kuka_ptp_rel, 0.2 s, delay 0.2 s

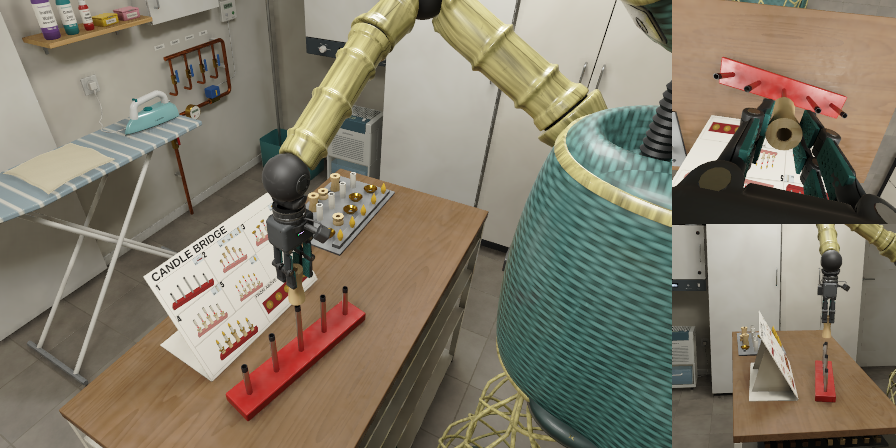R joints 124 6 57 109 -62 -56 96, 587 153 292, 0 -1 -100, 21 98 -1, 34. Torso joints 803. Base. Camera 142 716 947, 42 -69 -60, -86 -51 -1

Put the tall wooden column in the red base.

PTP_REL {A1 -0.35, A2 -0.40, A3 -0.86, A4 0.36, A5 -0.76, A6 1.47, A7 0.58}
GRIP(24.8)
